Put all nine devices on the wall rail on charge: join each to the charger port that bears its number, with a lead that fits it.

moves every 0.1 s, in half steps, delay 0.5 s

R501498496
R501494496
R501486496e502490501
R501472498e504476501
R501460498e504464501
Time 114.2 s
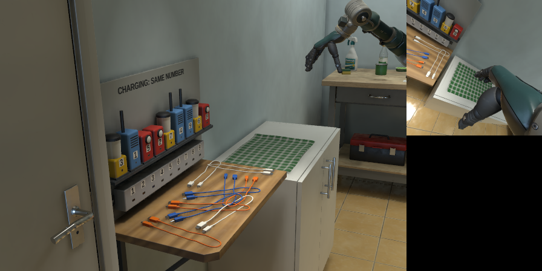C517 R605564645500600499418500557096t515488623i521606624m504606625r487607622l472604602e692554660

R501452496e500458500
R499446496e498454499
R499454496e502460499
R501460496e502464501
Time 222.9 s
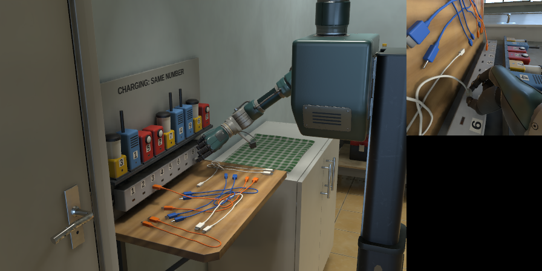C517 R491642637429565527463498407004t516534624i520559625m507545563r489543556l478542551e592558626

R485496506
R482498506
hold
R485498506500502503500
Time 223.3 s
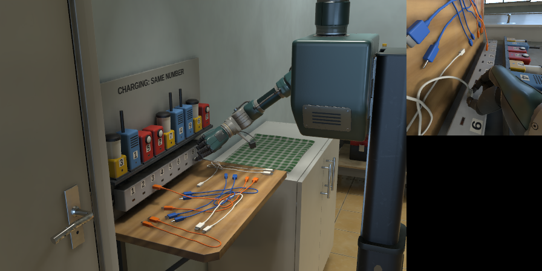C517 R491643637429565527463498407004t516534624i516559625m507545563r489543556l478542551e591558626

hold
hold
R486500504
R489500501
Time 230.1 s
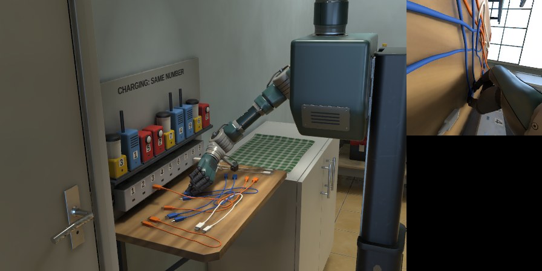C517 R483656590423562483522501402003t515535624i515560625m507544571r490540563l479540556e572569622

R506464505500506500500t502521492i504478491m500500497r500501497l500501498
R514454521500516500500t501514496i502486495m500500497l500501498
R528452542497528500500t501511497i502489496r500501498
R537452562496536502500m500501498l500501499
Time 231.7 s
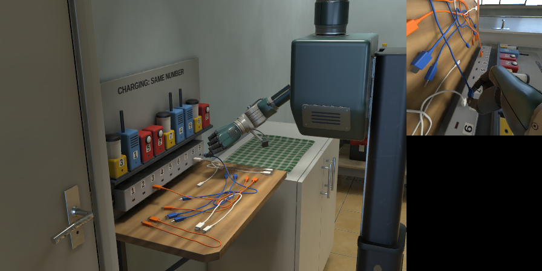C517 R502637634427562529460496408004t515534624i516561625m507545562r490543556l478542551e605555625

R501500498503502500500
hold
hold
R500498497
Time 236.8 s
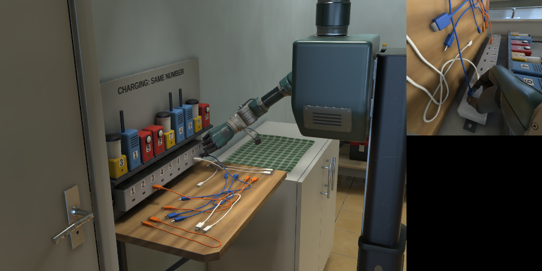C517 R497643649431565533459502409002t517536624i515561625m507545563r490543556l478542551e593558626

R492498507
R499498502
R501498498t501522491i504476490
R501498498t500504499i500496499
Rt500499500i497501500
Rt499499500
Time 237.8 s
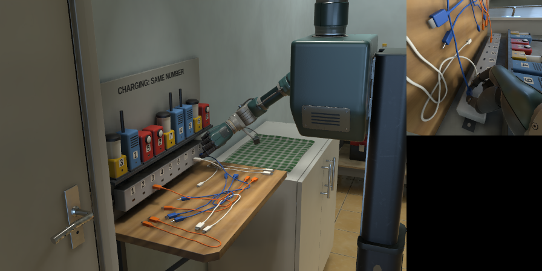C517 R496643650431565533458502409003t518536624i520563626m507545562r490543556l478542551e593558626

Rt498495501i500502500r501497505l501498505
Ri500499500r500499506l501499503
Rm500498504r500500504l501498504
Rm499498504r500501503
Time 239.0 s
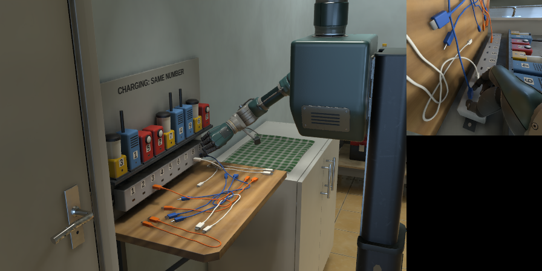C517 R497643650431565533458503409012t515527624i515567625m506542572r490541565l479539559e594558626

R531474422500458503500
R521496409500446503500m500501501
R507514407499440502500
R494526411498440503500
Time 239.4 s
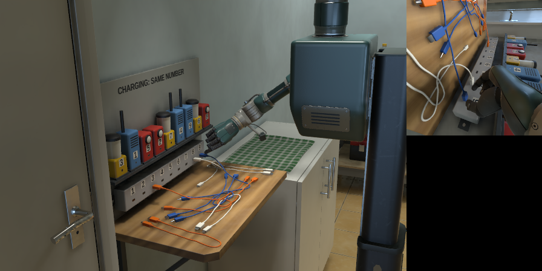C517 R503637646431565532460503408013t515527624i515567625m507542573r490540566l479539560e600554626

R480538416498440503500e415532507
R467544428499442502500e399538502
R453546450499448502500
R452544470497462500500
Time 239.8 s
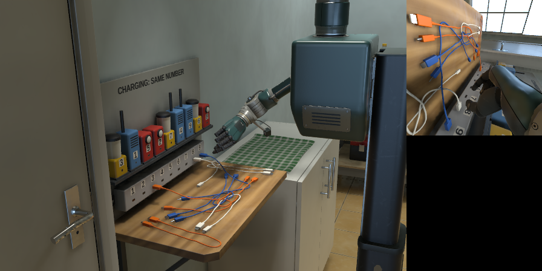C517 R508634626423563504497502400013t515527624i515567625m507543574r490540566l479539560e604551626

R457532489500480500500
R472520501
hold
R498500499500500500500
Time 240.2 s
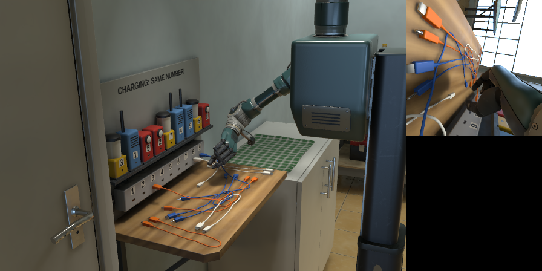C517 R503642611426562474534501406013t515527624i515567625m507544574r490540566l479539560e590557627

hold
hold
R496512499
R493524502502500501500
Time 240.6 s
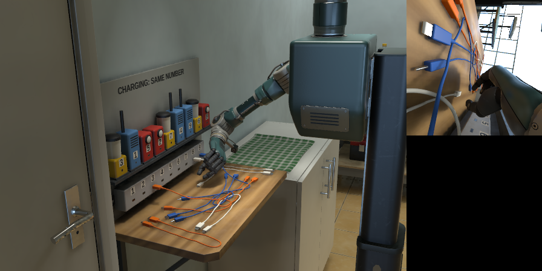C517 R495648609430562463547500412013t515527624i515567625m507544574r490540566l479539560e573565623

R493530499
R497528495
R499522494500500500500
R502514497
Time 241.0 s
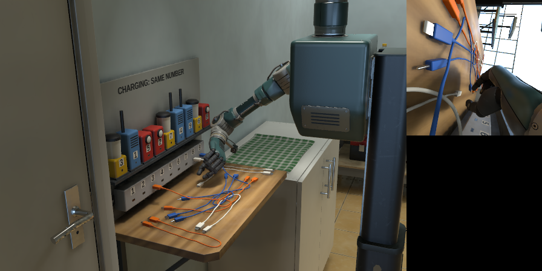C517 R495648609430561463547500412013t515527624i515567625m507544574r490540566l479539560e572565623

R501506498
hold
hold
Rt500502500i500498500
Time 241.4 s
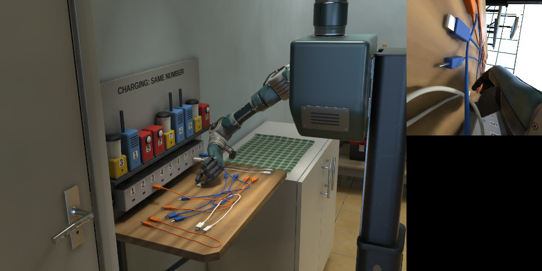C517 R493655609430561463547501412013t515527624i515567625m507544574r490540566l479539560e568570621

Rt500504500i500496500
hold
Rt500504500i500496500
R501498496t500503500i500496500
Rt500503500i500496500
Rt500504500i500495500
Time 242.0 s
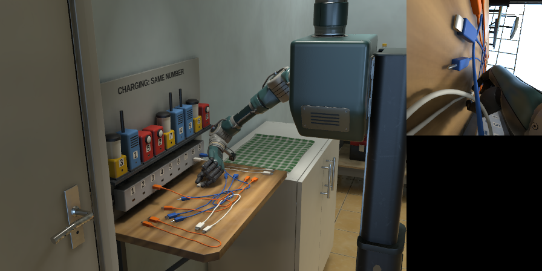C517 R493656610430561463547501412013t515527624i515566625m507544574r490540566l479539560e567571620

Rt501504499i501495499
Rt501512496i502488495m500500497r500500498l500501498
Rt502519493i504481492r500500497l501500497
Rt502516494i503485494m500500497l501500497
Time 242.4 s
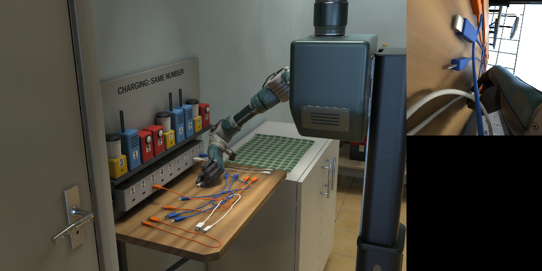C517 R493656610430561463547501412006t515532624i515562625m507544574r490540566l479539560e567571620

Rt501508497i501492497m500500497r500500497l501501497
Rt501510497i500490496m500500497r500500497l501500497
Rt501508498i500492497m500500497l500500498
Rm500500497r500500497l500500498
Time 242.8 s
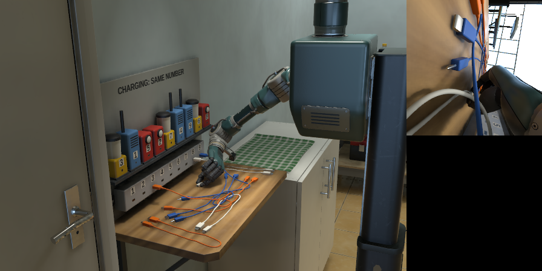C517 R493656610430561463547501412002t515534624i516558625m507544574r490540565l479539559e567571620

Rm500500497l500500498
Rt502509497m500500497r500501497l500501498
R501492498
R502478497i501493498m500500497l500501499
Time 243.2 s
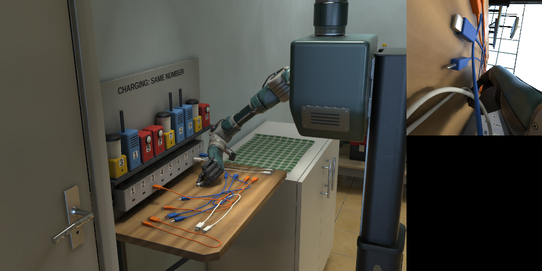C517 R493656610430561463547500412002t515535623i516558624m507544569r490540561l479539555e567571620

R514466496500502500500m500501498r499501499l500501499
R533462493500508500500
R550454501500520500500t501510497i502489496r500501499l500501499
R555442520502534501500t501512496i502486495r500501499
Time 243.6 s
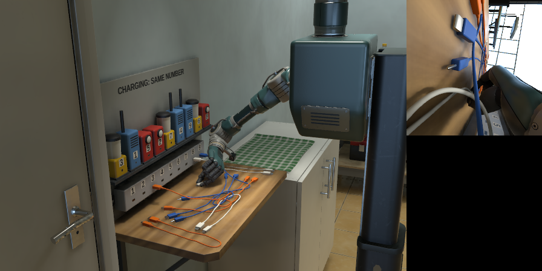C517 R493656610430561463547501412002t515534624i516558624m507544566r490541558l479540553e567571620

R553436539499542502500t501515495i503484494
R544434550499546502500t501517494i503482493
R534438557500548500500t502520492i504480491
R527440562500548500500t502518493i503482492
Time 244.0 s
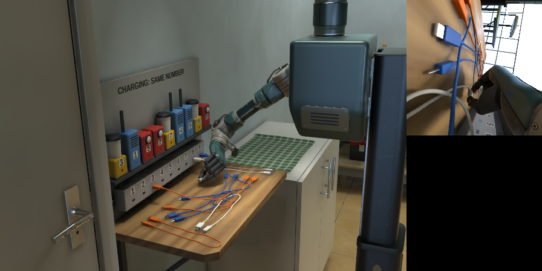C517 R496651609429562465545500411002t516535623i516559625m507545563r490542557l478541552e574566623

R522442566500548500500t502515495i502484494
R517444569500548500500t502507498i498492497m500500499r500501499
R513446571500548500500t502507498
R506448573502548501500
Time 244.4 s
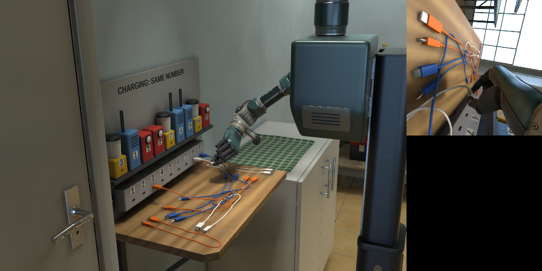C517 R507638618422561488517501401001t516535623i516558625m507545563r490542556l478542551e598555626

R497452572502546501500
R489460565500544500500
R482470552500534500500
R480484535502520501500t499509497i501490496
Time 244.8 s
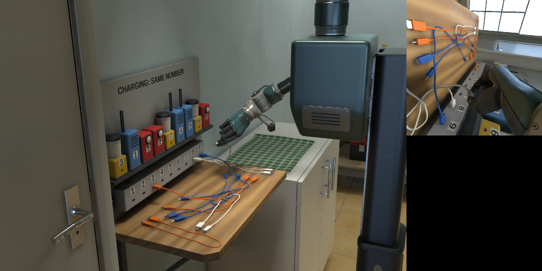C517 R512625634423561517480502402001t515536623i517558625m507545563r490543556l478542551e613547624

R484494518502508501500t499508498i501492497
R492496507
hold
Rt500509497i502490497
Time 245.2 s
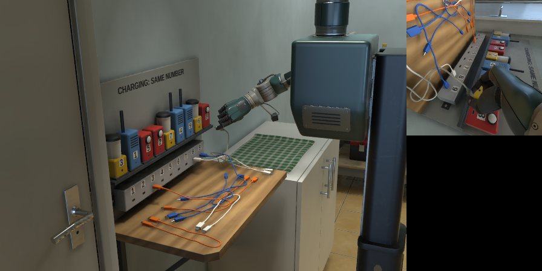C517 R512615651433561542448502415002t517535623i516558625m507545562r490543555l478542551e619544622

hold
R501498496
hold
hold
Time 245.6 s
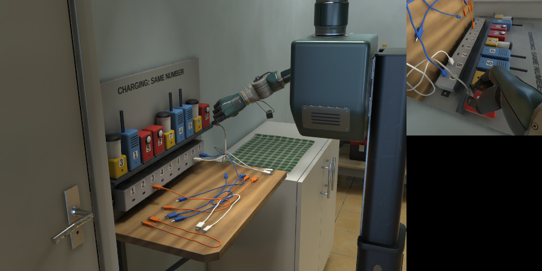C517 R508614657437561548440502420002t516535624i516559625m507545562r490543555l478542551e617544623

hold
hold
hold
hold
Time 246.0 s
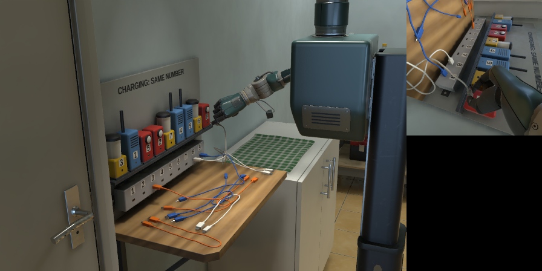C517 R508613657437560548440502420002t516535623i516559625m507545562r490543555l478542551e617544623

hold
hold
hold
hold
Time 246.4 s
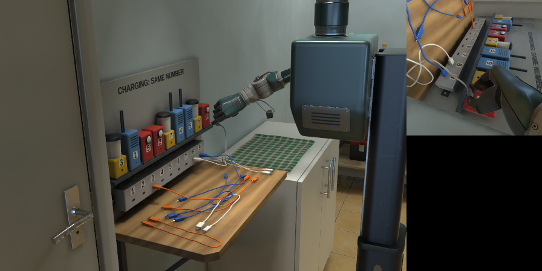C517 R509613657437560548440502420002t516535623i516559625m507545562r490543555l478542551e617544623

hold
hold
hold
hold
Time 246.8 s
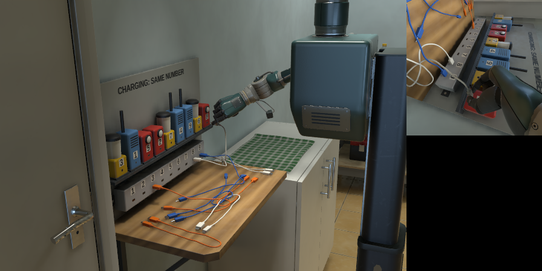C517 R509613657437560548440502420002t516536623i516559625m507545562r490543555l478542551e617544623

hold
hold
hold
hold
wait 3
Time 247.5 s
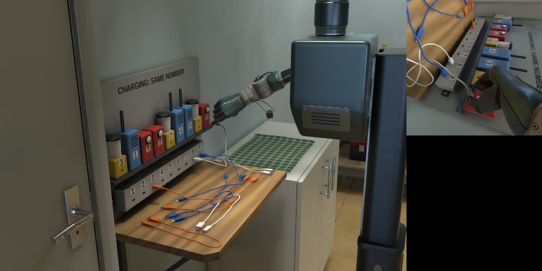C517 R509613657437560548440502420002t516536623i516559625m507545562r490543555l478542551e617544623

hold
hold
hold
hold
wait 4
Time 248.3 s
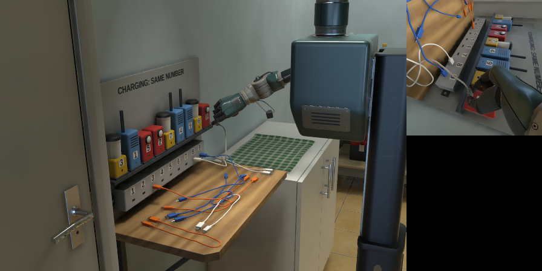C517 R509613657437560548440502420002t516536623i516559625m507545562r490543555l478542551e617544623

hold
hold
hold
hold
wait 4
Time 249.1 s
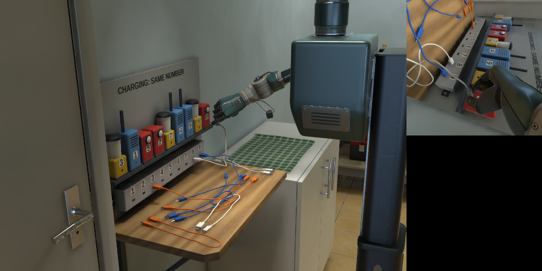C517 R509613657437560548440502420002t516536623i516559625m507545562r490543555l478542551e617544623

hold
hold
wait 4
Rt499508498i501489496
hold
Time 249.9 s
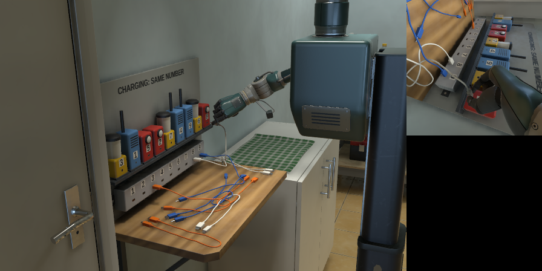C517 R509613657437560548440502420002t516536623i516559625m507545562r490543555l478542551e617544623

hold
hold
hold
hold
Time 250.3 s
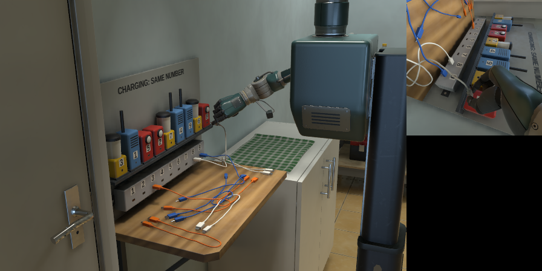C517 R509613657437560548440502420002t516536623i516559625m507545562r490543555l478542551e617544623

hold
hold
hold
hold
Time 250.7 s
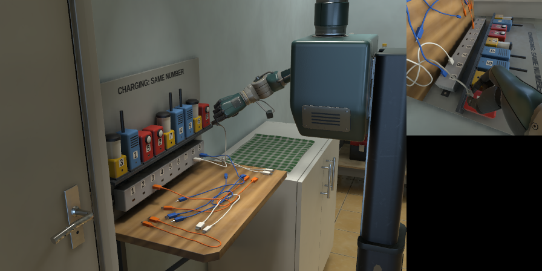C517 R509613657437560548440502420002t515535624i516558625m507545562r490543555l478542551e617544623

hold
hold
hold
Rt501509497
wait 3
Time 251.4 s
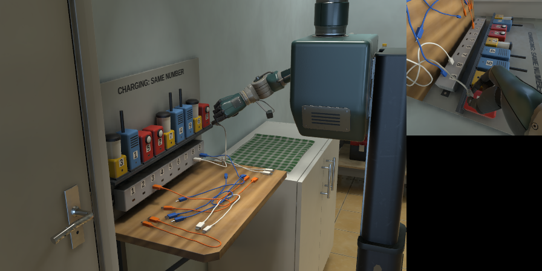C517 R509613657437560548440502420002t515535624i516558625m507545562r490543555l478542551e617544623

hold
hold
hold
hold
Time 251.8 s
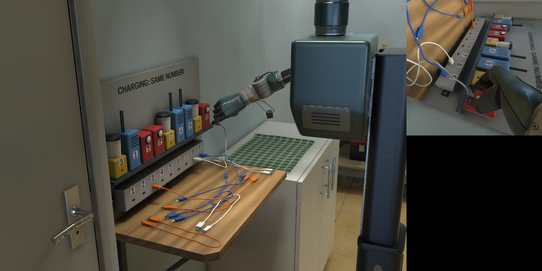C517 R509613657437560548440502420002t515535624i516558625m507545562r490543555l478542551e617544623

hold
hold
hold
hold
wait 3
